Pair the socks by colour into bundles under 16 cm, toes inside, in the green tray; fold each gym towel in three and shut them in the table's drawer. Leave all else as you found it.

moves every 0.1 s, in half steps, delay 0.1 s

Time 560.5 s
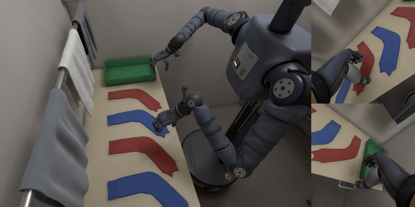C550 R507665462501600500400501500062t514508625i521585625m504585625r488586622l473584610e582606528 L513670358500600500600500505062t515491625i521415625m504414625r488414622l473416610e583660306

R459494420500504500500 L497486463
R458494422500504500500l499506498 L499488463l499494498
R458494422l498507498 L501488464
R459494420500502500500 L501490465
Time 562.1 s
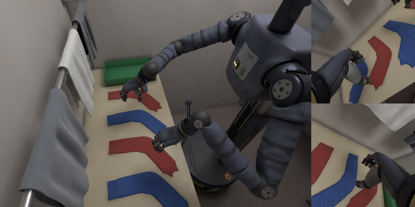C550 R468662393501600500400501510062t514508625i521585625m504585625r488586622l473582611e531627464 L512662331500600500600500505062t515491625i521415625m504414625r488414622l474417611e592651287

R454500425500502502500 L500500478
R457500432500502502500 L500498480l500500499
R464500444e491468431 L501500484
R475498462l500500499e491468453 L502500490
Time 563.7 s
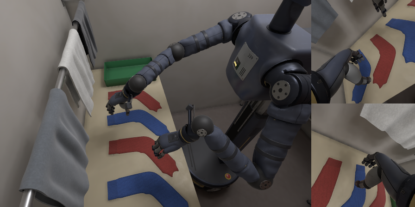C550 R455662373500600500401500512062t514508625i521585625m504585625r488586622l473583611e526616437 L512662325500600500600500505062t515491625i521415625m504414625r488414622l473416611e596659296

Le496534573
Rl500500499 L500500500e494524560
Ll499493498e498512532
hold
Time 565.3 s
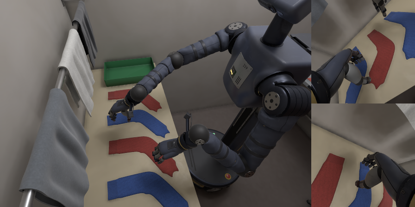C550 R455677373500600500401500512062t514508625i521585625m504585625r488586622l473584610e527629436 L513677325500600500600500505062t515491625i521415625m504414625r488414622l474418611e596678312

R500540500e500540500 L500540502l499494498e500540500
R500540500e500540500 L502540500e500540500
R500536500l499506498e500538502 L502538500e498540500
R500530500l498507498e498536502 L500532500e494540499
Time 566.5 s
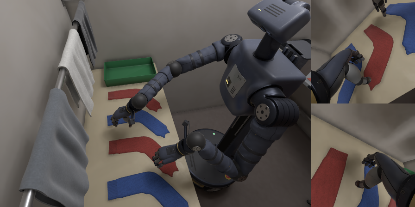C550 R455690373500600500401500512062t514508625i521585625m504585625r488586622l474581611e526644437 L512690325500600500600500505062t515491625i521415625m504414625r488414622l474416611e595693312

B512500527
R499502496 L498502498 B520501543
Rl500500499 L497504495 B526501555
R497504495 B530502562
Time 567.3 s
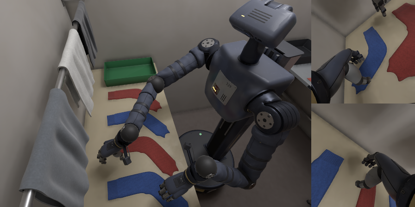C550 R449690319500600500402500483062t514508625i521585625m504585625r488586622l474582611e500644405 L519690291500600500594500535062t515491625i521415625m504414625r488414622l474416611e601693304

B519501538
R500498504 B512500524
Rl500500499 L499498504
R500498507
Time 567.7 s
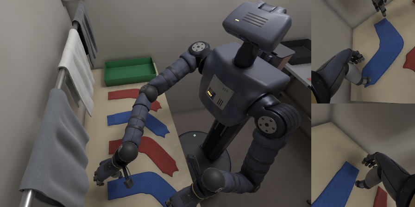C550 R451690301500600500404500473062t514508625i521585625m504585625r488586622l473584611e492644388 L523690279500600500590500544062t515491625i521415625m504414625r488414622l474416611e604693301

hold
Rl498507498
L498502499
hold
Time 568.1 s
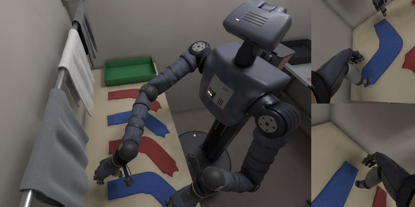C550 R451690302500600500404500473062t514508625i521585625m504585625r488586622l474583611e491644389 L523690280500600500590500544062t515491625i521415625m504414625r488414622l474416611e604693301

hold
R501502498i500498501m500498500r500498500l499505499 L503502499t500499500i500502501m500502500r500502500l499495499
R503508495500498500500t501504500i500495501m500495500r500495500l499501499e499494497 L502508497500502500500t500496500i500505501m500505500r500505500l499498499
R506516487l500501499e500486493 L503516492500504500500m500505500r500505500l499499499
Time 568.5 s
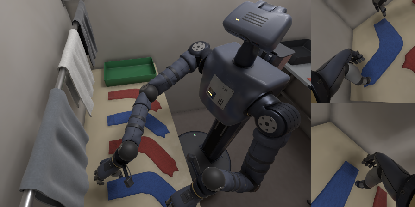C550 R451690302500600500404500473061t514508625i521584626m504584625r488585622l473586610e492644388 L523690280500600500590500544060t515491625i521416626m504415625r488415622l473414610e604693301

R507522483500498500500i500497500l500500499e505488486 L507522490500504500500t500501500i500500499m500501500l499502499
R512528479500496500500t500503500m500498500l500499498e510492482 L509528487500506500500t500492499i500504499m500502499l499501498
R510532478500494500500t500511499i500494499m500497499l499500498e512492479 L509532487500508500500t500498500i500501500m500501500l499496498
R509530480t500502500i500499500m500499500l499500498e513492477 L509530487500506500500t500493499i500504500m500503500l500499499
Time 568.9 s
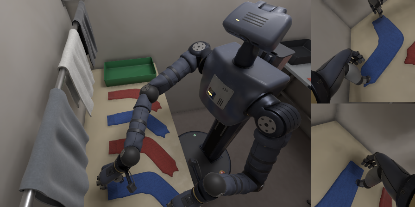C550 R453696298500600500405500470052t515513625i521580626m504580625r488581622l473582610e493642386 L524696278500600500592500540050t515485624i521421625m504419625r488419622l473418609e608694301

R507524483500496500500t500498500i500502500m500501500e514498480 L508524488499506502500t500502500i500499500m500500501l500501500
R506516487 L505518493m500499500
R505512493 L502510497500502500500m500499500
R502510497 L501508498
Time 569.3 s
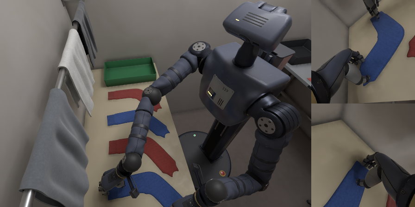C550 R454701294500600500405500467051t515514625i521580626m504580625r488581622l472583609e496641381 L526701276500600500593500536051t515486624i521421625m504420625r488419622l472417609e614694302

R500508500 L500508500
R500508500 L500510500
R500508500 L502510501
R500508500 L502508501
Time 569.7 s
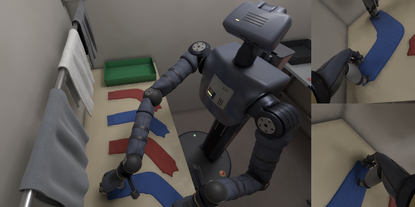C550 R454703294500600500405500468052t515513625i521580626m504580625r488581622l472583609e497642380 L526703275500600500593500536051t515486624i521420625m504420625r488419622l472417609e614694302

R500508500 L500506500
R500506500 L499504502
L499502502
hold
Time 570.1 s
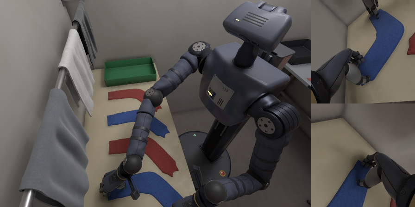C550 R454704294500600500405500468052t515513625i521580626m504580625r488581622l472583609e497642380 L526704276500600500593500536051t515486624i521420625m504420625r488419622l472417609e615694303

Li500499500
Rt500504500i500496500m500496500r500496500l500494500 Lt500496500i500504500m500504500r500504500l500505500
R502500501t500505500i500495500m500495500r500495500 Lt500495500i500505500m500505500r500505500
R505500503t500505500i500495500m500495500r500495500l500494500 Lt500495500m500505500r500505500l500505500
R505502503t500505500i500495500m500495500r500495500l500494500 Lt500496500i500505500m500505500r500505500l500505500
R503502502t500504500i500494500m500495500r500495500l500494500 Lt500496500i500505500m500505500r500505500l500505500
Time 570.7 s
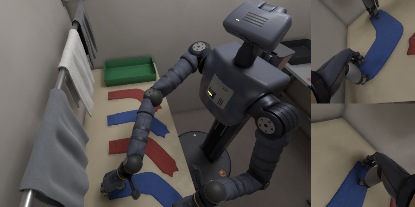C550 R455704294500600500405500468043t515517625i521576626m504575625r488577622l472577609e497643381 L526704276500600500593500536043t515482624i521424625m504424625r488423622l472422609e615694303

R506502502t500504500i500494500m500495500r500495500l500494500 Lt500496500m500505500r500505500l500505500
R506502502t500505500i500494500m500495500r500495500l500495500 Lt500496500i500504500m500505500r500505500l500505500
R503502502t500505500i500494500m500495500r500495500l500495500 Lt500496500i500504500m500505500r500505500l500505500
R503502502t500505500i500494500m500495500r500495500l500495500 Lt500496500i500504500m500505500r500505500l500505500
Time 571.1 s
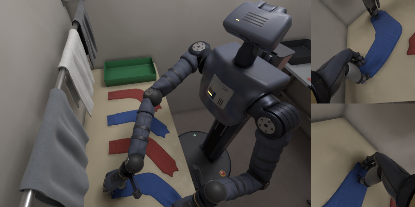C550 R456704295500600500405500468032t515522625i521569626m504569625r488570622l472569609e496643381 L526704276500600500593500536033t515478624i521429625m504431625r488430622l472429609e615694303

R506502502t500506500i500494500m500495501r500495500l500495500 Lt500495500i500504500m500505500r500505500l500505500
R506502502t500506500i500494500m500495501r500495500l501495500 L500502500t500495500i500505500m500505500r500505500l500505500
R506502502t500506500i500494500m500495500r500495500l501495500 Lt500495500i500505500m500505500r500505500l501505500
R506502502t500506500i500493500m500494500r500495500l500495500 Lt500495500i500505500m500505500r500505500l501505500
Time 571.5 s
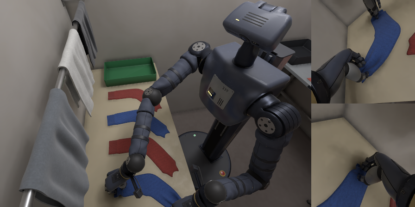C550 R457704295500600500405500468019t515529625i521562626m504563626r488564622l472563609e496643382 L526704276500600500593500536022t515473625i521434625m504437625r488436622l472435609e615694303

R503502502t500506500i500493500m500494500r500495500l500496500 Lt500495500i500505500m500505500r500505500l500505500
R503502502t500506499i500493499m500494499r500494500l500496500 Lt500495500i500505500m500505500r500505500l500505500
R506504502t499507499i500492498m500494499r500494500l500495500 Lt500494500i500505500m500505500r500505500l500505500
R506504502t499507500i500493499m500495500r500494500l500495500 Lt500494500i500506500m500505500r500505500l500505500
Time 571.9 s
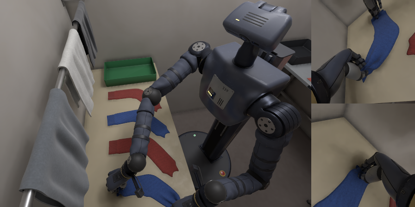C550 R458704296500600500405500468005t516534625i521554626m504555626r488557622l472557609e495644383 L526704276500600500593500536011t515467625i521440626m504443626r488443622l472442609e615694303

R503502502m500495500r500494500l500495500 Lt500493500i500506500m500506500r500505500l500505500
R503502502t500501499m500494499r500494500l500495500 L501504498t500493499i500507499m500506499r500506500l500505500
Rt500512496i499494498m500497498 Lt500491499i500507499m500507499r500506500l500504500
Rt502526490i498487495m501494496 Lt500495499i500508499m500502499
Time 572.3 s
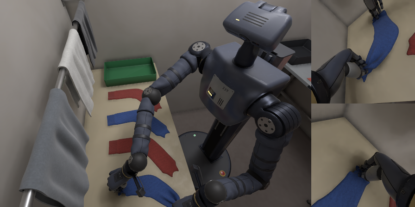C550 R459704296500600500405500468001t515536626i522552626m504552626r487549622l472551609e495644384 L526704276500600500593500536003t515464626i521445626m504447626r488449622l472448609e615694303

Rt504539482i498481491m501491494 Li500508498
Rt505541479i498478489m501489494 L500506500t501480493i499510496m500507497
Lt503466486i498515493m501511495
Lt505456478i497520490m501514493
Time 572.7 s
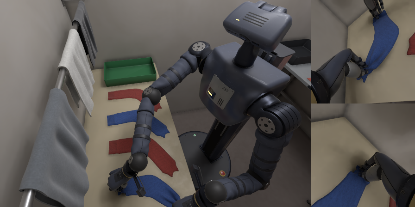C550 R460704296500600500405500468000t515538625i521552626m505552626r488547622l472549609e495644384 L526704276500600500593500536002t515465626i522449626m504448626r488453622l472451609e615694303

Li497520490
Lt505456478
hold
hold
R498498499 L500500500
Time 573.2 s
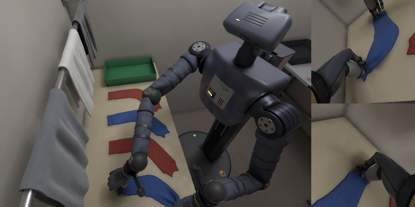C550 R460704296500600500405500468000t516538625i521552626m505552626r488547622l472549609e495644384 L526704275500600500593500536000t517463626i522447626m509448627r488453622l472451609e615694303

R500492500 L500494500
R499478502 L499480502
R498466503 L498466503
R498458506 L498458506
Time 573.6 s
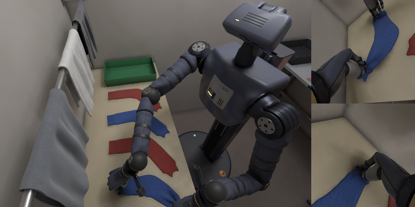C550 R459702296500600500405500468000t516538625i521552626m505552626r488547622l472549609e494643384 L526702276500600500593500536000t517463626i522447626m509447627r488453622l472451609e614694302

R499454509e482474512 L499454509
R499452509e481470514 L498452511
R498452511e481468514 L498452511
R498454513e480462515 L498454513
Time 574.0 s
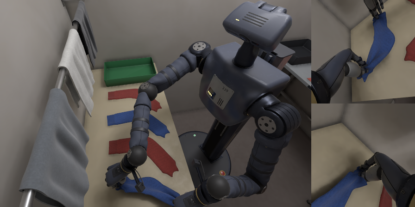C550 R459692298500600500405500468000t516538625i521552626m505552626r488547622l472549609e490638387 L525692277500600500593500536000t517463626i522447626m509447627r488453622l472451609e609693298

R497454515e482466516 L497454515
R496456519e484476520 L495456518
R498456521 L494456520
R497456522 L494456523e466484475
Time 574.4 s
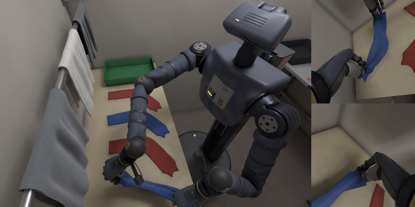C550 R459682301500600500405500468000t516538625i521552626m505552626r488547622l472549609e486631391 L525682281500600500593500536000t517463626i522447626m509447627r488453622l472451609e601691295

R497460522 L494458523e473478462
R497464522 L494464520e479474459
R498470521 L495470518e483474462
R500478514 L497478515e489480470
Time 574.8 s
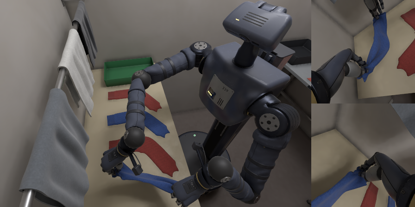C550 R458673306500600500405500468000t516538625i521552626m505552626r488547622l472549609e483627396 L523673285500600500593500536000t517463626i522447626m509447627r488453622l472451609e595686288

R499486509 L498488511e494486481
R499494504 L498494503
hold
L500500500
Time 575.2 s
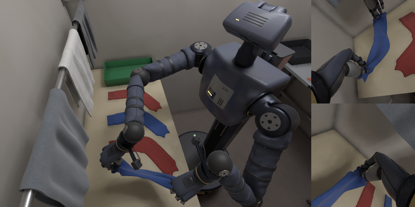C550 R458669308500600500405500468000t516538625i521552626m505552626r488547622l472549609e482626398 L523669288500600500593500536000t517463626i522447626m509447627r488453622l472451609e593683283

hold
hold
R500500507 L499500509e501496496
R498500518 L496500519e500494490
R494500534 L494498534e495490487
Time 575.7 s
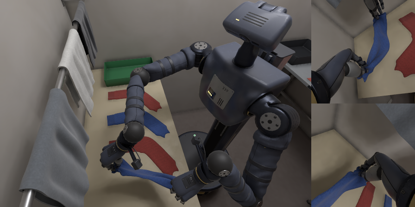C550 R458669309500600500405500468000t516538625i521552626m505552626r488547622l472549609e482626398 L522669288500600500593500536000t517463626i522447626m509447627r488453622l472451609e593683283

R488500550 L491498549500502500500e486486485
R486498563 L489498563e478482483
R487498569500498500500 L487500569500502500500e467484487
R486500570 L486500573e460476485
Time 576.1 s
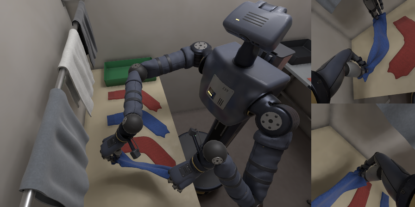C550 R456669319500600500405500468000t516538625i521552626m505552626r488547622l472549609e478627409 L520669299500600500594500535000t517463626i522447626m509447627r488453622l472451609e590679279

R488500571 L486500573502502501500e456462475
R488500571 L488500571502504501500e451452472
R488502571 L488500571e444448476
R486500570 L488498571501502498500e434444484
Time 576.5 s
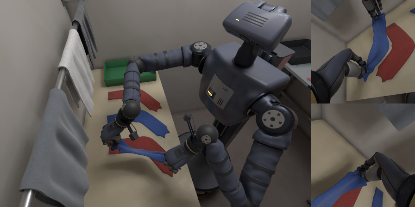C550 R453669335500600500406500467000t516538625i521552626m505552626r488547622l472549609e475627425 L517669315500600499594501533000t517463626i522447626m509447627r488453622l472451609e580672275

R485500572 L489498573501502498500e430444493
R486500573 L489500573502504501500e432446504
R488500571 L489500573e431448513
R489498570 L489500573501504498500e428450524
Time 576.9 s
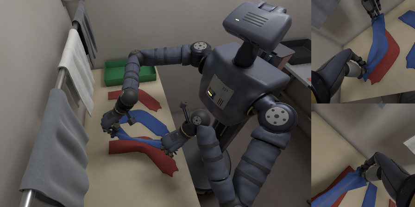C550 R450669351500600500406500467000t516538625i521552626m505552626r488547622l472549609e475627441 L515669331500600499595500532000t517463626i522447626m509448627r488453622l472451609e565659273

R488500571 L489500573e430454532
R488500571 L491498574500502500500e433460541
R489500573 L491498574502504501500e440464546
R489500573500498500500 L492498572e445464549
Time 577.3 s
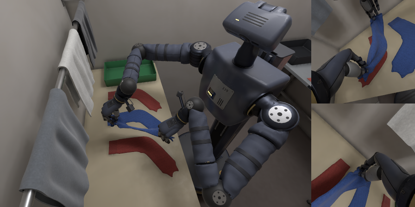C550 R447669367500600500406500467000t515538625i521552626m505552626r488547622l472549609e479627456 L512670347500600499595500530000t517462626i522447626m509448627r488453622l472451609e549649280

R490500571 L492500572500504500500e445456552
R490498571 L492500572500504500500e448448554
R489500573 L494498573e452444557
R490500571 L494498573500504500500e457444560
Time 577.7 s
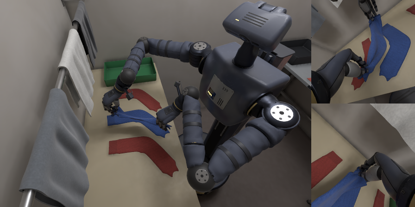C550 R445669383500600500406500466000t515538625i521552626m505552626r488547622l472549609e485625471 L510670363500600499596500528000t517462626i522447626m509448627r488453622l472451609e537639292

R492500572 L495500572500504500500e462442559
R493504570 L498504571503504499500e469446559
R496510565 L500510568t503458478e477466559
R501526552 L504524551500502500500
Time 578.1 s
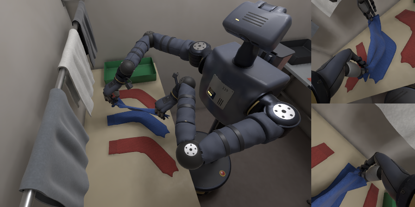C550 R443670399500600500406500466000t515538625i521552626m505552626r488547622l472549609e493623484 L509670380500600500597500525000t517462626i522447626m509448627r488453622l472451609e528627306

R506538533 L507536532
R506532519 L506532519
R504520508 L503520509
R502510501 L502510501
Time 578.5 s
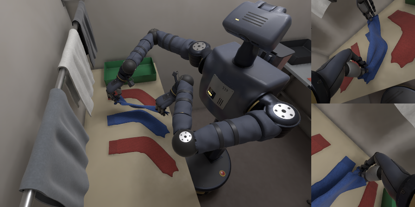C550 R444676408500600500406500466000t515538625i521552626m505552626r488547622l472549609e499623490 L510676388500600499597500525000t517462626i522447626m509448627r488453622l472451609e526628314

R499506494 L502506494
R497510486 L499510487
R496514481 L496514481
R494518477 L494518477e510522475
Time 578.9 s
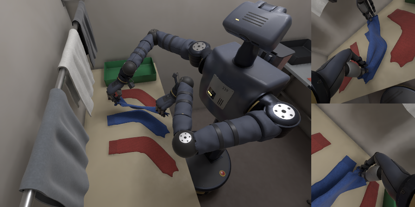C550 R443678407500600500406500466000t515538625i521552626m505552626r488547622l472549609e499624489 L510679387500600500597500524000t517462626i522447626m509448627r488453622l472451609e526630313

R494520477 L493520476e514534473
R494522477 L494522477502498501500e514532476
R496524478 L496524478502496501500e515534479
R496526481 L496526481500492500500e516542487
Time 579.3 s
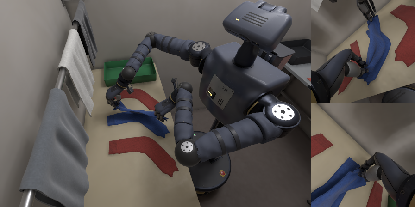C550 R442683402500600500406500466000t515538625i521552626m505552626r488547622l472549609e495627485 L508683382500600500597500525000t517462626i522447626m509448627r488453622l472451609e529635308

R495528482 L496528481500488500500e515538493
R495528482 L495528482500488500500e516538494
R497530483 L496530485500488500500e518544495
R497530486 L497530486499490502500e514532497
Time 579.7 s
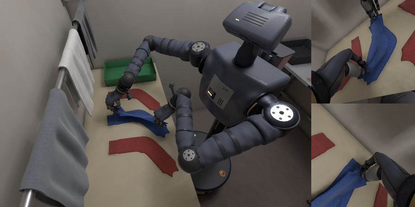C550 R441689398500600500406500466000t515539625i521552626m505553626r488547622l472549609e492630481 L507689378500600500595500532000t517462626i522447626m509448627r488453622l472451609e532644305

R498530489 L499532487499494502500e505508496
R498530492 L497532491500496500500e503502492
R498532492 L497530491e506508495
R497530493 L500528493e507510493
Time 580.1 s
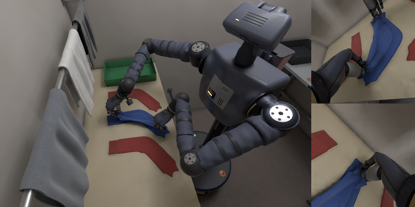C550 R440696395500600500406500466000t515539625i521552626m505553626r488547622l472549609e491633478 L507696375500600500593500538000t517462626i522447626m509448627r488453622l472451609e534648304

R501524496 L501526496
R501518498 L501518498
R500510500 L500510500
R500504500
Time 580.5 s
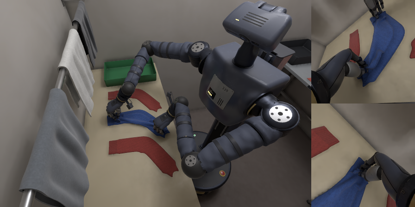C550 R440702394500600500406500466000t515539625i521552626m506553626r488547622l472549609e490635477 L507702374500600500593500538000t517462626i522447626m509448627r488453622l472451609e536650303

hold
hold
R497500498t504538480i498478490l500501500 Lt503459479i497522490r500499500
R492500497t502524489i499490495m499499497r499509501l498509502 Lt501476490i498507497m495502497r498487503l496490503
R491500496t500493499i500516501m498515500r499523502l497522503 Lt498513501i500478503m496480502r497467504l496469502
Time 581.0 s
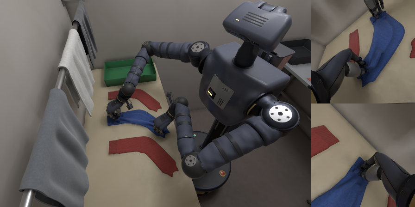C550 R440702394500600500406500466000t515539625i521553626m506552626r488547622l472549609e490636476 L507702374500600500593500538000t517462626i522447626m509448627r488453622l472451609e536651303

R491500496t500470500i500531500m499532500r498533501l501529501 Lt499539499i500460500m497457499r498458501l501459498
R491500496t500465500i499526499m500528499r500529499l501524499 Lt499547498i499463498m499462498r500465497l504466494
R491498496t500476500i500519498m500517499r501516498l501515498 Lt500531497i499475496m499478497r503481496l503482494
R491500496t500492499i500507499r502506498l501510498 Lt500511498i500487497m500491498r502490497l502492496
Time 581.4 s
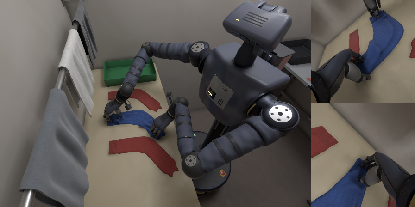C550 R438703393500600500406500466049t515516625i521578627m504581626r486580623l471578611e489636475 L507702374500600500593500538068t515494626i521412628m504410627r485410624l470410609e536650303

R492500497 Li500495499l501495498
R492500497 Li501500500m500498500
R491500496 Li500501500
R491500496
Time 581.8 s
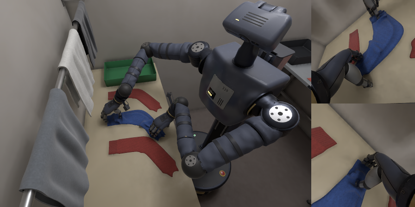C550 R436703392500600500406500466062t515508624i521586625m504586625r488586622l472588609e489636474 L506702374500600500593500538089t515505624i521400625m504402625r487401621l472402606e536650303

R491500499e495494494
R492498497
R492498497
R494494498 L500496500
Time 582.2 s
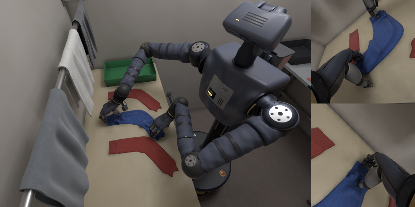C550 R434703391500600500406500466063t515508624i521586625m504586625r488586622l472588609e488635473 L506702374500600500593500538089t515505624i521401625m504402626r487401621l472401605e536651303

R497486498 L500488500
R497474498 L500478500
R494462501 L500472500
R494454508500504500500 L502470501500494500500e497500508
